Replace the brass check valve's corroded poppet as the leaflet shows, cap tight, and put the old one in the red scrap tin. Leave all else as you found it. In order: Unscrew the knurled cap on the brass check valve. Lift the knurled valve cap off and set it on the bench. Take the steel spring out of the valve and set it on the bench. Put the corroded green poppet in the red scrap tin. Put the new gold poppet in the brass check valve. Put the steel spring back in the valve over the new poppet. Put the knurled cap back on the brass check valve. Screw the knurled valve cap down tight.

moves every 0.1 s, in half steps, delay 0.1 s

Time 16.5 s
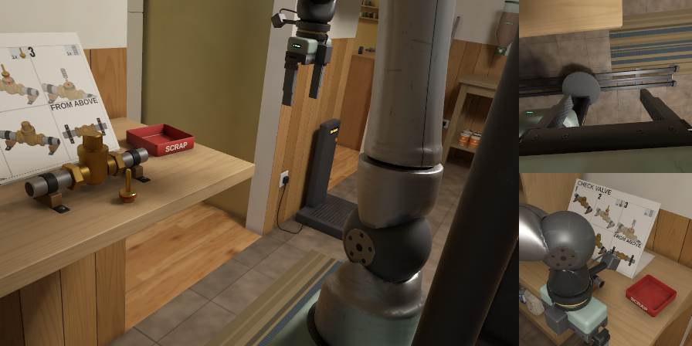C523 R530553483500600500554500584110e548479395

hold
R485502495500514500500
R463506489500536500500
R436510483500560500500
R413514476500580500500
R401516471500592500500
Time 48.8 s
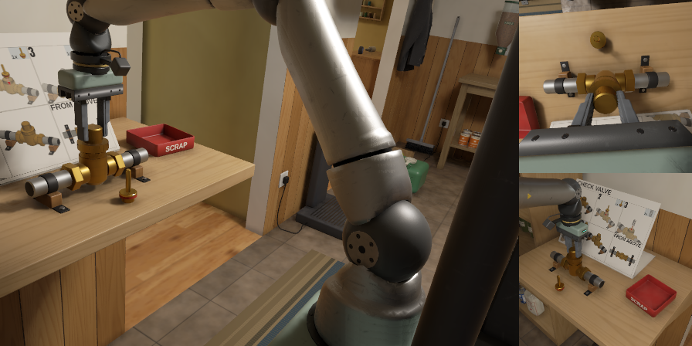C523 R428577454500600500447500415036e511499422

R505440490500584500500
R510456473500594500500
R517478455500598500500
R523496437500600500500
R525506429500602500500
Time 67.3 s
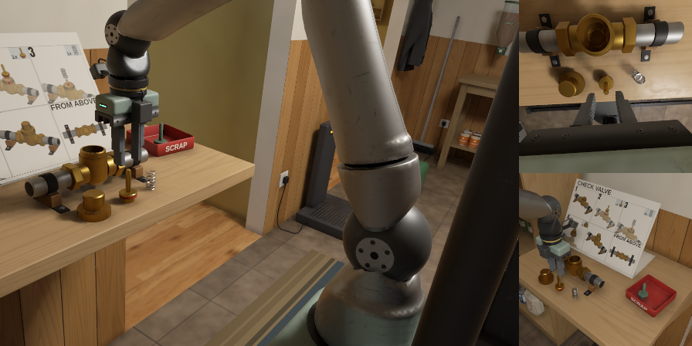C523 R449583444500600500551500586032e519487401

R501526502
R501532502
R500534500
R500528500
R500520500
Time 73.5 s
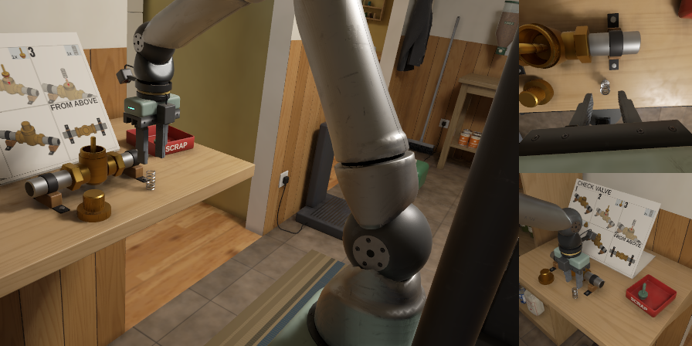C523 R456589460500600500551500586040e517489407

hold
hold
hold
R499510498
R499524498
R500532500
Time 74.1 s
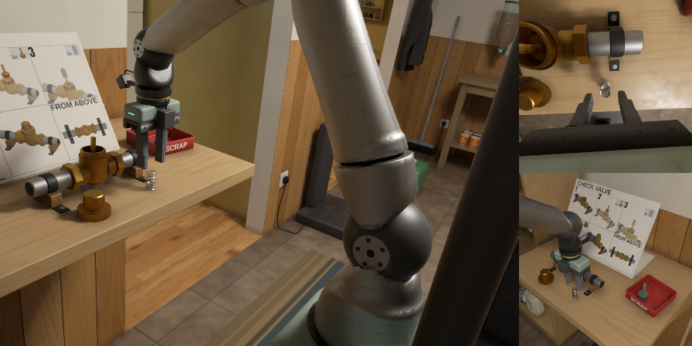C523 R456591460500600500551500586040e517490408

R500532500
R498524501
R500518500
R500510500
hold
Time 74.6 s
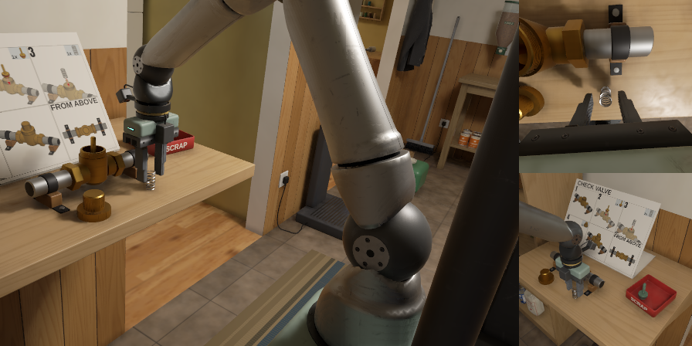C523 R456598460500600500551500586040e514492410

R500500500
R500500500500500500475
hold
hold
hold
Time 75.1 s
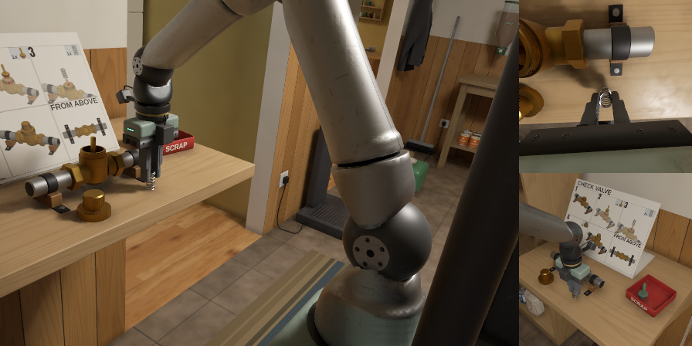C523 R456598460500600500551500586019e514492410

hold
R500500500500500500495
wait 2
R500476500
R500448500
R502420499
R498404501
R489402497
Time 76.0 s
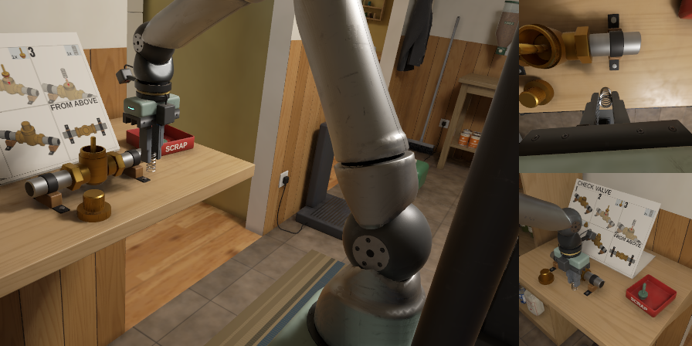C523 R456588460500600500551500586019e517489407

R475414494
R449440489
R425466484
R409488480
R409500480
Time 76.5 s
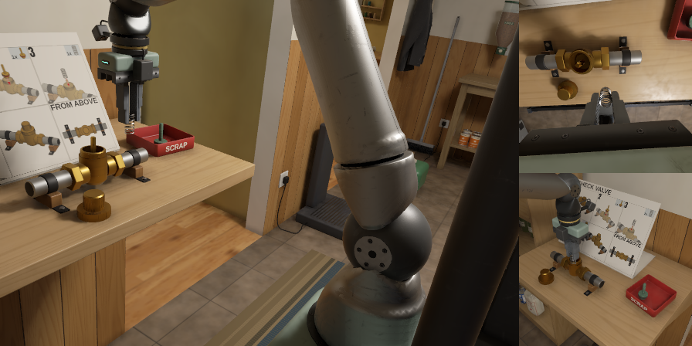C523 R442567458500600500551500586019e516489405

R427504483
R452504489
R476500496
hold
hold
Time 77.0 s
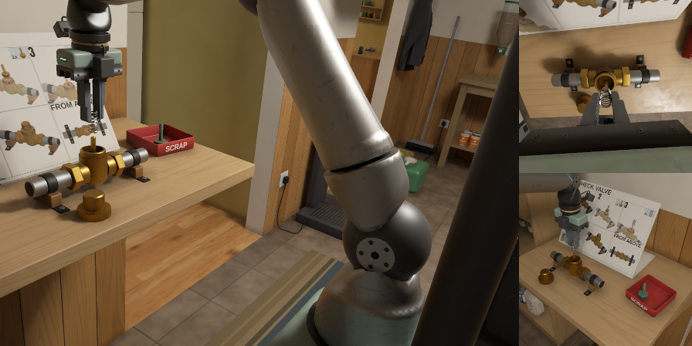C523 R428568454500600500551500586019e505497408

hold
R500516500
R500532500
R500538500
R500538500
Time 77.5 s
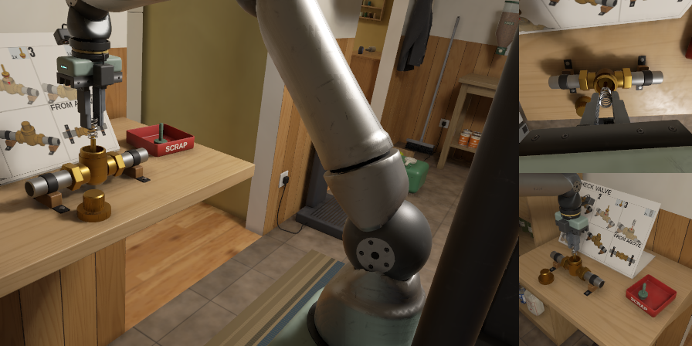C523 R428572454500600500551500586019e504497408

R500538500
R500536500
R500528500
R502520499
R500512500
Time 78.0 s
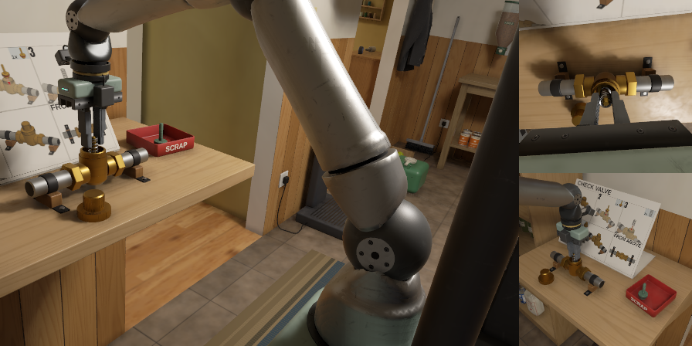C523 R428581454500600500551500586019e503498409

hold
hold
R500502500500500500521
hold
hold
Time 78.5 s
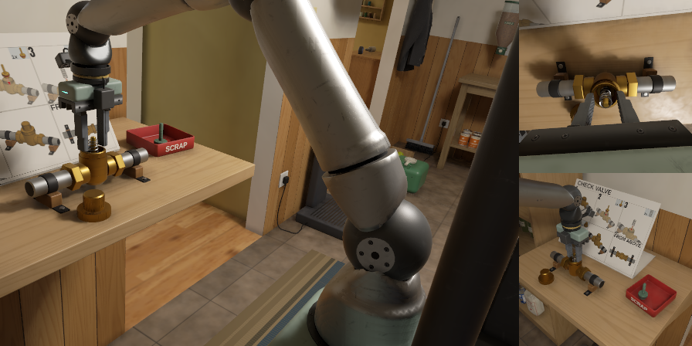C523 R428582454500600500551500586040e502499409

hold
R500488500
R500466500
R501448497
R503444493
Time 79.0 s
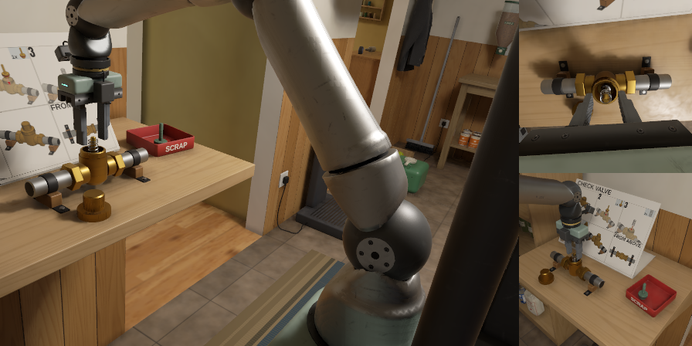C523 R428577454500600500551500586040e503498409

R508454479500500500505
R516476457
R523492437500500500509
R528502422
R529514417500500500505
